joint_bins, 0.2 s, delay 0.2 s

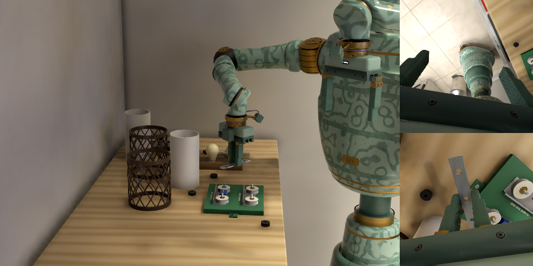R joints 80 69 -96 127 -134 93 30, 344 -293 980, 0 0 -100, -5 100 0, 18. L joints 126 36 -107 75 157 -123 80, 517 253 1280, 0 0 -100, 0 -100 0, 110. Torso joints 412. Base. Camera 1572 1026 1593, -61 -74 -28, -77 63 0

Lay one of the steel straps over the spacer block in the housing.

135 100 125 104 134 129 85 22 128 128 128 128 128 128 128 255 128 128 128 128
